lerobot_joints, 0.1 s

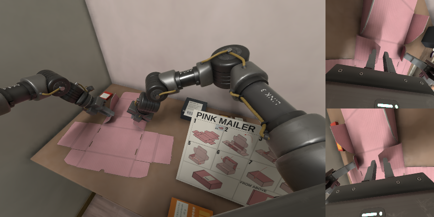R joints 93 9 -110 94 -47 -22 17, 599 22 62, 43 33 -84, -34 -80 -49, 21. L joints 89 27 -107 69 -47 26 -59, 653 150 62, 5 -54 -84, -34 -80 49, 21. Torso joints 695. Base. Camera 132 -17 592, 68 -15 -72, -22 -98 0
{"right_j1.pos": 92.7, "right_j2.pos": 9.1, "right_j3.pos": -110.2, "right_j4.pos": 93.6, "right_j5.pos": -46.6, "right_j6.pos": -21.8, "right_j7.pos": 17.1, "right_grip.pos": 19, "left_j1.pos": 89.4, "left_j2.pos": 27.0, "left_j3.pos": -106.5, "left_j4.pos": 68.8, "left_j5.pos": -47.3, "left_j6.pos": 26.1, "left_j7.pos": -59.1, "left_grip.pos": 19, "t1.pos": 695.4, "forward.pos": 0.0, "left.pos": 0.0, "turn_left.pos": 0.0}

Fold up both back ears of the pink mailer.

{"right_j1.pos": 100.3, "right_j2.pos": 9.5, "right_j3.pos": -108.8, "right_j4.pos": 101.5, "right_j5.pos": -57.8, "right_j6.pos": -16.1, "right_j7.pos": 26.0, "right_grip.pos": 55, "left_j1.pos": 96.5, "left_j2.pos": 30.9, "left_j3.pos": -108.6, "left_j4.pos": 74.1, "left_j5.pos": -52.8, "left_j6.pos": 23.6, "left_j7.pos": -59.9, "left_grip.pos": 55, "t1.pos": 696.1, "forward.pos": -0.1, "left.pos": 0.0, "turn_left.pos": 0.0}
